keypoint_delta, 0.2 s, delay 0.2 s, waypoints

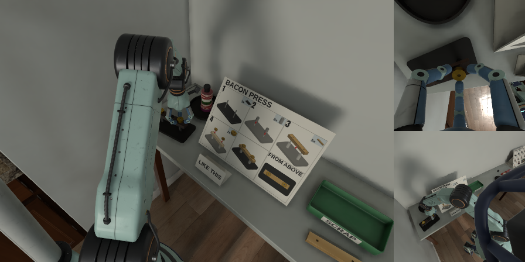R -78 728 697, 0 100 0, 9 0 -100, 35, tips 0 -26 147, 22 12 147, -22 13 147. Base. Camera 811, -1 76 65, 100 1 0

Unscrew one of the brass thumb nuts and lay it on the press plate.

R500500500501500487499500513t500507500i494497500m504497500 B500500500
